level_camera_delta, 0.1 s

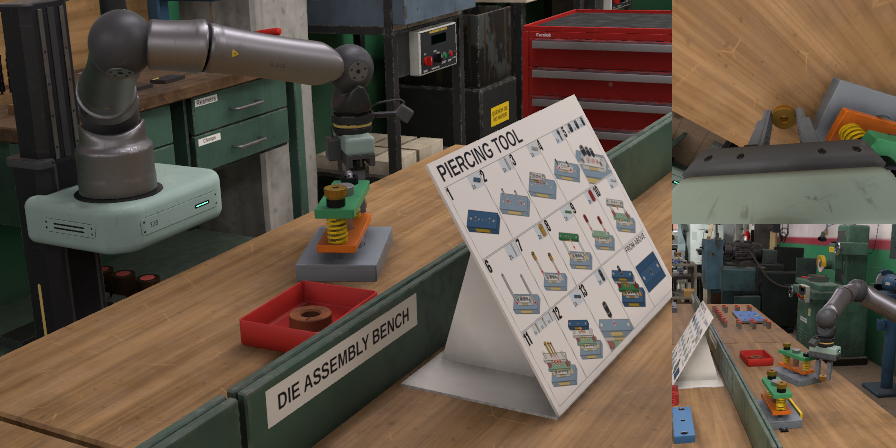R 7 503 1791, 0 100 0, 19 0 -98, 33. Base. Camera 552, -2 29 96, 100 5 0

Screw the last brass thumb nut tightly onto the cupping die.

R499475487500450500487
